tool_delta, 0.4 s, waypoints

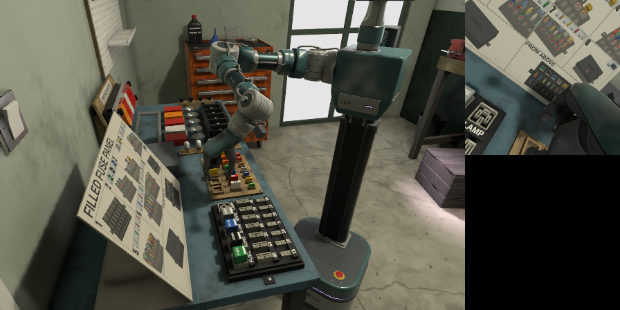R -40 467 680, -1 100 -1, -97 -1 -23, 22, tips 15 21 124, 15 73 125, 6 43 73, -10 40 64, -22 40 58. Camera 556, 0 51 86, 100 0 0

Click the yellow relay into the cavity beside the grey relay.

R388498511500499501501t500500500i500500500m500500500r500500501l500499502
